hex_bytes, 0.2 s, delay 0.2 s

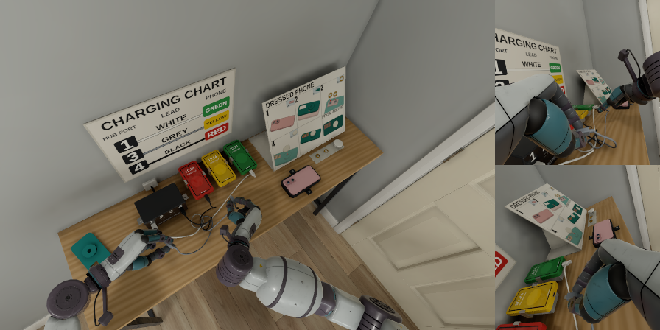R 31 848 342, -44 53 73, 88 11 46, 0, tips 23 44 153, 25 72 154, 9 56 79. L -173 803 185, 63 71 32, -25 58 -78, 0, tips 22 -44 153, 24 -69 155, 8 -55 83. Base. Camera 926, 8 86 51, 100 -9 0

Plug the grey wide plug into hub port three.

7F986D8957DD8037E6FFF7E980380D800800800800800800800800800800800800FFC800800800800800800800800800800800800
